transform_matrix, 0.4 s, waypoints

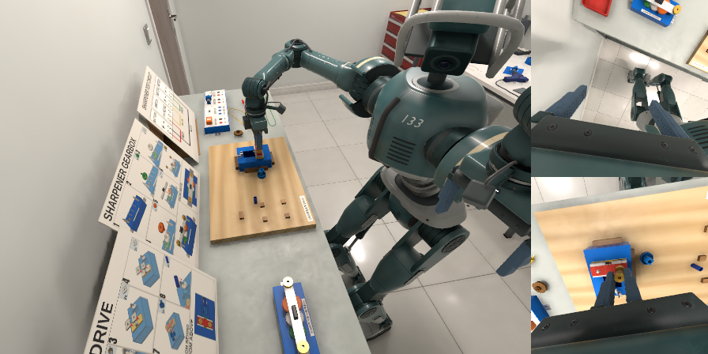R 401 -300 116, 0 1 -100, 4 100 1, 17. L 231 347 335, 0 0 -100, 0 -100 0, 110. Base. Camera 595 513 706, -19 -72 -67, -95 29 -5
right matrix: -0.999 0.038 0.000 0.401 0.038 0.999 0.011 -0.300 0.000 0.011 -1.000 0.116; gripper: 0.017
left matrix: 1.000 0.000 0.000 0.231 0.000 -1.000 -0.001 0.347 0.000 0.001 -1.000 0.335; gripper: 0.110
base: 0.000 0.000 0.000

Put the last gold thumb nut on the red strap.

right matrix: -0.979 -0.202 -0.001 0.395 -0.202 0.979 0.001 -0.341 0.001 0.001 -1.000 0.108; gripper: 0.011
left matrix: 1.000 0.000 0.000 0.230 0.000 -1.000 0.001 0.346 0.000 -0.001 -1.000 0.335
